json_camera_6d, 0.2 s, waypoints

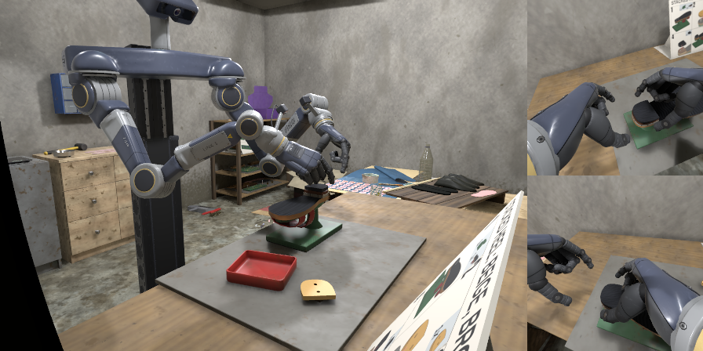R 144 7 952, 39 64 66, 80 12 -59, 50, tips 15 2 124, 15 91 125, 6 43 74, -10 40 66, -21 39 60. L 189 -24 1009, -28 94 -19, -80 -12 59, 50, tips 15 -2 124, 15 -91 125, 6 -43 74, -10 -40 66, -21 -39 60. Base. Camera 361, -1 -98 -21
{"right": {"position": [0.144, 0.007, 0.952], "rotation": [0.460, -0.758, 0.462, 0.796, 0.122, -0.592], "gripper": 0.050, "thumb": [0.015, 0.002, 0.124], "index": [0.015, 0.091, 0.125], "middle": [0.006, 0.043, 0.074], "ring": [-0.010, 0.040, 0.066], "little": [-0.021, 0.039, 0.060]}, "left": {"position": [0.189, -0.024, 1.009], "rotation": [-0.537, -0.315, -0.783, -0.796, -0.119, 0.594], "gripper": 0.050, "thumb": [0.015, -0.002, 0.124], "index": [0.015, -0.091, 0.125], "middle": [0.006, -0.043, 0.074], "ring": [-0.010, -0.040, 0.066], "little": [-0.021, -0.039, 0.060]}, "base": [0.000, 0.000, 0.000]}

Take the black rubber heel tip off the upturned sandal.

{"right": {"position": [0.145, 0.017, 0.954], "rotation": [0.460, -0.758, 0.462, 0.796, 0.122, -0.592], "gripper": 0.042, "thumb": [0.014, 0.008, 0.124], "index": [0.015, 0.086, 0.125], "middle": [0.007, 0.044, 0.075], "ring": [-0.010, 0.040, 0.066], "little": [-0.021, 0.039, 0.060]}, "left": {"position": [0.189, -0.024, 1.009], "rotation": [-0.537, -0.315, -0.783, -0.796, -0.119, 0.594], "gripper": 0.051, "thumb": [0.015, -0.002, 0.125], "index": [0.015, -0.091, 0.126], "middle": [0.007, -0.043, 0.075], "ring": [-0.010, -0.040, 0.067], "little": [-0.021, -0.039, 0.060]}, "base": [0.000, 0.000, 0.000]}
